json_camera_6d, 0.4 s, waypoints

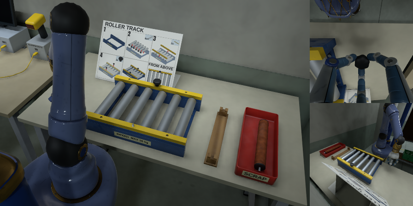R -359 6 1146, -5 69 72, -65 -57 50, 31, tips 0 -22 146, 21 12 146, -20 12 146. Base. Camera 841, 2 -76 -65
{"arm": {"position": [-0.359, 0.006, 1.146], "rotation": [-0.758, 0.442, -0.479, -0.650, -0.573, 0.499], "gripper": 0.031, "thumb": [0.000, -0.022, 0.146], "index": [0.021, 0.012, 0.146], "middle": [-0.020, 0.012, 0.146]}, "base": [0.000, 0.000, 0.000]}

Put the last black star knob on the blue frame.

{"arm": {"position": [-0.294, -0.026, 1.081], "rotation": [-0.501, 0.725, -0.473, -0.863, -0.456, 0.216], "gripper": 0.015, "thumb": [0.000, -0.011, 0.142], "index": [0.007, 0.004, 0.139], "middle": [-0.007, 0.004, 0.140]}, "base": [0.000, 0.000, 0.000]}
